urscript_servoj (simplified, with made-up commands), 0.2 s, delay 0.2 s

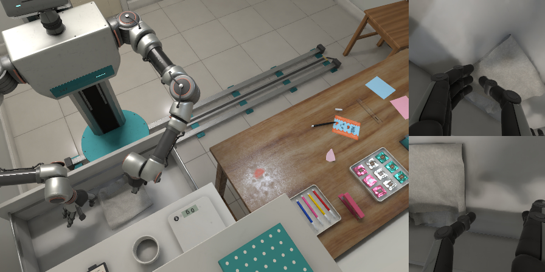R joints 80 48 -105 118 74 -67 156, 522 -215 660, 2 12 -99, 13 -98 -12, 83, tips 0 -11 145, 23 100 132, 0 89 139, -23 99 132. L joints 84 13 -110 73 -82 65 13, 540 7 653, -8 -10 -99, 70 -71 1, 10, tips 0 13 145, 23 -15 147, 0 -15 147, -23 -15 147. Torso joints 533. Base. Camera 1050 30 1857, -42 25 -87, 51 86 1
right: servoj([1.3958, 0.8353, -1.8358, 2.0585, 1.2852, -1.1624, 2.7210])
right: rq_move(88)
right: set_thumb([0.000, -0.011, 0.145])
right: set_index([0.023, 0.100, 0.132])
right: set_middle([0.000, 0.089, 0.139])
right: set_ring([-0.023, 0.099, 0.132])
left: servoj([1.4678, 0.2268, -1.9233, 1.2731, -1.4285, 1.1395, 0.2183])
left: rq_move(236)
left: set_thumb([0.000, 0.013, 0.145])
left: set_index([0.023, -0.015, 0.147])
left: set_middle([0.000, -0.015, 0.147])
left: set_ring([-0.023, -0.015, 0.147])
set_torso([0.533])
set_base([0.000, 0.000, 0.0000])

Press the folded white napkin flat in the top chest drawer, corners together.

right: servoj([1.3956, 0.8340, -1.8366, 2.0586, 1.2837, -1.1633, 2.7236])
right: rq_move(87)
right: set_index([0.023, 0.102, 0.129])
left: servoj([1.5095, 0.1613, -1.9675, 1.2961, -1.4729, 1.1453, 0.1930])
left: set_thumb([0.000, 0.012, 0.145])
left: set_index([0.023, -0.014, 0.147])
left: set_middle([0.000, -0.015, 0.146])
left: set_ring([-0.023, -0.014, 0.146])
